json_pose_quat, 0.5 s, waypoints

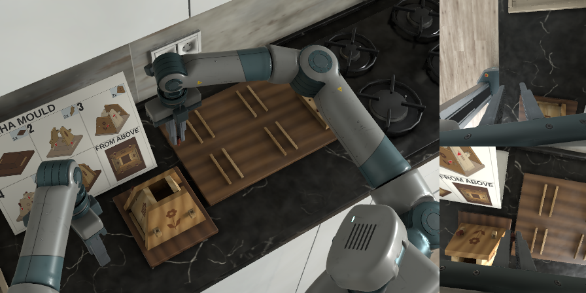R 660 -10 166, -1 0 -100, -17 -99 0, 11. L 508 332 206, -24 1 -97, 97 0 -24, 33. Base. Camera -41 471 1430, 40 -36 -84, -66 -75 1
{"right": {"position": [0.660, -0.010, 0.166], "rotation": [0.002, 0.996, -0.085, -0.003], "gripper": 0.011}, "left": {"position": [0.508, 0.332, 0.206], "rotation": [0.088, -0.703, -0.701, 0.083], "gripper": 0.033}, "base": [0.000, 0.000, 0.000]}

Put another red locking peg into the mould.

{"right": {"position": [0.636, 0.052, 0.131], "rotation": [-0.002, 0.996, -0.085, 0.000], "gripper": 0.000}}
